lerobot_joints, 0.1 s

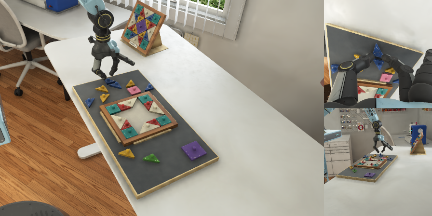R joints -43 43 -18 114 30 24 -14, 603 291 73, 7 2 -100, 96 28 7, 19, tips 0 -22 176, 30 124 157, 0 20 178, -30 125 157. Torso joints 621. Base. Camera 229 -751 822, 42 63 -65, 87 -49 8
{"j1.pos": -43.2, "j2.pos": 42.8, "j3.pos": -18.3, "j4.pos": 113.8, "j5.pos": 30.1, "j6.pos": 23.5, "j7.pos": -13.8, "grip.pos": 13, "thumb_x.pos": 0.0, "thumb_y.pos": -22.5, "thumb_z.pos": 176.0, "index_x.pos": 30.3, "index_y.pos": 124.5, "index_z.pos": 157.1, "middle_x.pos": 0.0, "middle_y.pos": 20.2, "middle_z.pos": 177.9, "ring_x.pos": -30.3, "ring_y.pos": 124.7, "ring_z.pos": 157.0, "t1.pos": 621.3, "forward.pos": 0.0, "left.pos": 0.0, "turn_left.pos": 0.0}

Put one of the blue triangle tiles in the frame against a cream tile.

{"j1.pos": -42.9, "j2.pos": 43.0, "j3.pos": -18.0, "j4.pos": 113.7, "j5.pos": 30.3, "j6.pos": 23.3, "j7.pos": -13.9, "grip.pos": 13, "thumb_x.pos": 0.0, "thumb_y.pos": -23.1, "thumb_z.pos": 176.1, "index_x.pos": 30.3, "index_y.pos": 124.0, "index_z.pos": 157.9, "middle_x.pos": 0.0, "middle_y.pos": 20.3, "middle_z.pos": 177.9, "ring_x.pos": -30.3, "ring_y.pos": 124.1, "ring_z.pos": 157.2, "t1.pos": 621.2, "forward.pos": 0.0, "left.pos": 0.0, "turn_left.pos": 0.0}
